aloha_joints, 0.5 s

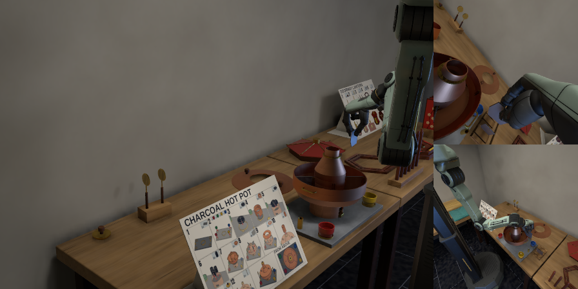R joints 56 12 109 35 -92 -65, 469 -351 302, 14 -19 -97, 96 27 8, 0, tips 19 47 148, 30 63 150, 7 64 149, -13 52 67. Torso joints 794. Base. Camera -566 1192 872, 73 -60 -34, -63 -78 2
[0.972, 0.205, 1.899, 0.608, -1.611, -1.126, 0.00, 0.019, 0.047, 0.148, 0.030, 0.063, 0.150, 0.007, 0.064, 0.149, -0.013, 0.052, 0.067, 0.794, 0.000, 0.000, 0.000]

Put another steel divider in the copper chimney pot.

[1.005, 0.032, 2.182, 0.777, -1.900, -1.276, 0.00, 0.022, 0.071, 0.138, 0.027, 0.050, 0.145, 0.007, 0.053, 0.144, -0.013, 0.052, 0.067, 0.794, 0.000, 0.000, 0.000]
